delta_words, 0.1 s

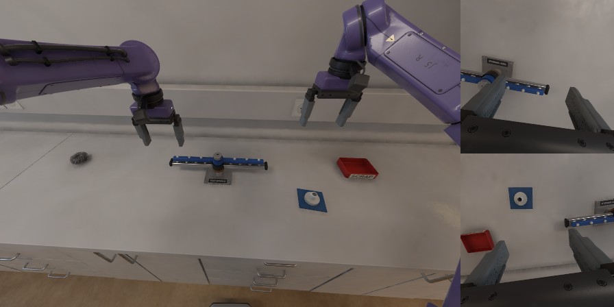R 258 240 401, 0 100 0, -100 0 1, 94. L -202 308 396, 0 100 0, -100 0 3, 94. Base. Camera 573, 0 67 74, 100 0 0

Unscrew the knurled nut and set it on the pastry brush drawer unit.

R right 0 L right 18 down 11 away 10 cw 21 B500500500
